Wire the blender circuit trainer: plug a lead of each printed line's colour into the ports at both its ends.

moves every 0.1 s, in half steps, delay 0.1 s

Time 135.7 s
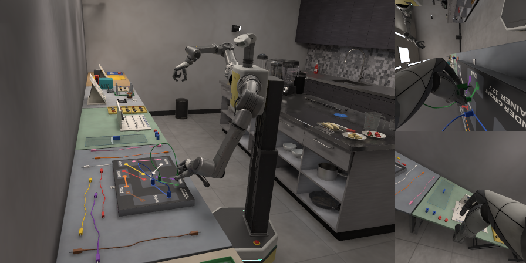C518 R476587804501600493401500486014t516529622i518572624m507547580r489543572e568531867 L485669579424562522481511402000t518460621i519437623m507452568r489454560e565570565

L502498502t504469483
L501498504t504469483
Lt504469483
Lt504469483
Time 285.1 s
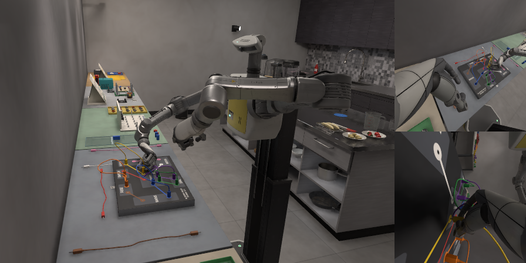C518 R440674604468560427589493456000t518539622i519562623m507549567r489546560e481612716 L503589489525573564595469498014t516471622i518427623m507453580r489456571e602536460

Rt504532483i507470478
Rt504533482
R500500500t504533482
R500506500t504533482
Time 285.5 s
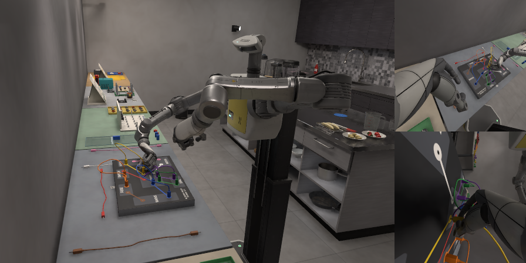C518 R440674604468560427589493456000t518539622i519562623m507549567r489546560e481612716 L503589489525573564595469498014t516471622i518427623m507453580r489456571e602536460

R502514498t504533482
R502518498t504533482
R500522498t504533482e496508487
R500524500t504533482
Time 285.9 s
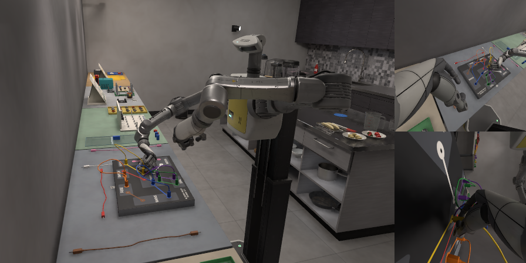C518 R440675603468560427590493456000t518539622i519562623m507549567r489546560e481613715 L503589489525573564595469498014t516471622i518427623m507453580r489456571e602536460

R500522500t504533483
R502522500t504532483i507469478
R502522500t504532483
Rt504533483
